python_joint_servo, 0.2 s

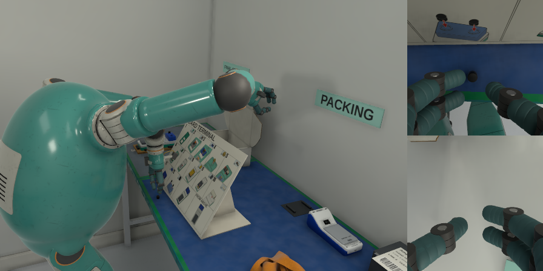R joints 130 93 -106 115 53 -51 68, 618 -344 350, 87 -8 -49, 49 5 87, 13, tips 0 -16 145, 12 15 146, -12 15 147. L joints 95 6 -78 107 -107 92 8, 238 -140 49, 4 -3 -100, -38 -93 1, 19, tips 0 19 146, 12 -17 147, -12 -17 147. Torso joints 450. Base. Camera -411 -975 659, 68 64 -35, 70 -72 4
right.servo_j([2.268, 1.627, -1.855, 2.011, 0.924, -0.883, 1.195])
right.gripper.move(0.013)
right.move_thumb(0.000, -0.016, 0.145)
right.move_index(0.012, 0.015, 0.146)
right.move_middle(-0.012, 0.015, 0.147)
left.servo_j([1.662, 0.102, -1.360, 1.875, -1.868, 1.602, 0.139])
left.gripper.move(0.019)
left.move_thumb(0.000, 0.019, 0.146)
left.move_index(0.012, -0.017, 0.147)
left.move_middle(-0.012, -0.017, 0.147)
torso.move(0.450)
base.move(0.000, 0.000, 0.000)

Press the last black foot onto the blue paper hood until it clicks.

right.gripper.move(0.014)
right.move_index(0.012, 0.016, 0.146)
left.servo_j([1.638, 0.099, -1.395, 1.863, -1.900, 1.577, 0.132])
left.move_index(0.012, -0.018, 0.147)
left.move_middle(-0.012, -0.018, 0.147)
